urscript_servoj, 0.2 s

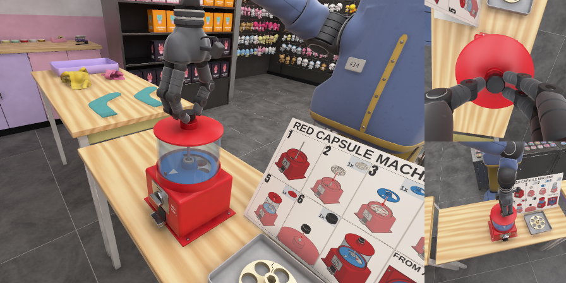R joints 120 25 -110 97 -80 25 146, 781 -83 1039, 1 0 -100, 97 25 1, 28, tips 0 -28 176, 15 22 178, -15 23 178. Torso joints 580. Camera 1028 379 1243, -50 -72 -48, -84 55 4
servoj([2.0996, 0.4295, -1.9164, 1.6992, -1.4003, 0.4433, 2.5418])
rq_move(207)
set_thumb([0.000, -0.028, 0.176])
set_index([0.015, 0.022, 0.178])
set_middle([-0.015, 0.023, 0.178])
set_torso([0.580])

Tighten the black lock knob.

servoj([2.1313, 0.4203, -1.9659, 1.7078, -1.3511, 0.4681, 2.3140])
rq_move(190)
set_thumb([0.000, -0.032, 0.176])
set_index([0.015, 0.030, 0.178])
set_middle([-0.015, 0.030, 0.178])
